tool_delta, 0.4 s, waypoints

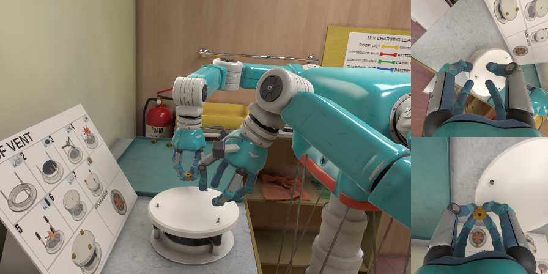R -25 331 752, 2 100 1, -58 2 -81, 17, tips 0 -15 123, 16 0 123, 0 16 123, -15 0 123. L 37 260 527, -43 89 16, -90 -42 -11, 37, tips 0 25 123, 25 0 123, 0 -25 123, -25 0 123. Base. Camera 454, 2 29 96, 100 -6 0

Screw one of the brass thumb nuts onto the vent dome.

R500500500500500500485t500514492i477500486m500479488r521500487 L500500500500500500501t500500500i501500500m500500500r500500500 B493489620
